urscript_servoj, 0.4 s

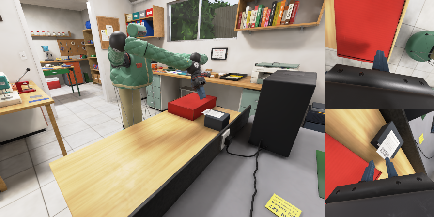R joints 111 30 -122 92 71 -63 10, 964 -174 150, 53 -20 -83, 70 -45 56, 32. L joints 87 31 -82 102 88 -87 -20, 775 2 164, 5 -15 -99, -100 0 -5, 0. Torso joints 577. Base. Camera 1409 -1026 468, -63 67 -39, 73 68 -2
servoj([1.9330, 0.5236, -2.1348, 1.5971, 1.2347, -1.1082, 0.1667]) # right
rq_move(181) # right
servoj([1.5152, 0.5415, -1.4394, 1.7793, 1.5362, -1.5171, -0.3451]) # left
rq_move(255) # left
set_torso([0.577])
set_base([0.000, 0.000, 0.0000])

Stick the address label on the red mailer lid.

servoj([1.9306, 0.6042, -2.1662, 1.6919, 0.9920, -0.9781, 0.0893]) # right
servoj([1.5155, 0.5705, -1.4375, 1.7299, 1.5803, -1.4894, -0.4236]) # left
set_base([0.000, 0.000, -0.0004])
